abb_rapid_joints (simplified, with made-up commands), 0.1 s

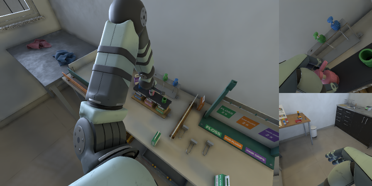R joints 167 7 18 92 83 -34 83, 467 -371 1325, 64 -26 -73, -57 -79 -21, 81, tips 13 -10 103, 18 89 104, 3 90 105, -11 90 102. L joints 142 29 -21 124 9 26 2, 414 439 943, -1 -1 -100, -79 -61 1, 23, tips 14 -22 104, 17 -58 105, 3 -58 105, -10 -53 103. Torso joints 786. Base. Head 58 50. Camera 93 67 1515, 34 54 -77, 85 -53 0
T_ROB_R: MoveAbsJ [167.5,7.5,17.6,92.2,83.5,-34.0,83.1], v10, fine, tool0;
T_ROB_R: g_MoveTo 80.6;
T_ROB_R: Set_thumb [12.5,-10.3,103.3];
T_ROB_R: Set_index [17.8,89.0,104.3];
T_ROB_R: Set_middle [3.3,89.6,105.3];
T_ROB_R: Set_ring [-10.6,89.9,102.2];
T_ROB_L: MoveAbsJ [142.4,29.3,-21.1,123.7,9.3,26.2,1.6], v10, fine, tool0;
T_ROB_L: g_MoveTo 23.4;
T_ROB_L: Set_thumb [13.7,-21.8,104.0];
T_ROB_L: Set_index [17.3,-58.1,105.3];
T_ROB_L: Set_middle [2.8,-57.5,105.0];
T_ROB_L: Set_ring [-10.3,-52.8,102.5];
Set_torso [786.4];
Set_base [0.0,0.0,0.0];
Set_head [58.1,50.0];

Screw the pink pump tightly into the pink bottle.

T_ROB_R: MoveAbsJ [167.3,7.3,17.5,91.9,83.5,-34.1,82.9], v20, fine, tool0;
T_ROB_L: MoveAbsJ [145.9,35.4,-31.8,120.7,-13.2,18.9,-33.7], v500, fine, tool0;
T_ROB_L: g_MoveTo 8.6;
T_ROB_L: Set_thumb [14.9,-44.6,95.4];
T_ROB_L: Set_index [16.9,-42.9,101.1];
T_ROB_L: Set_middle [3.5,-48.9,102.2];
T_ROB_L: Set_ring [-10.3,-52.9,102.5];
Set_base [0.0,-0.1,0.0];
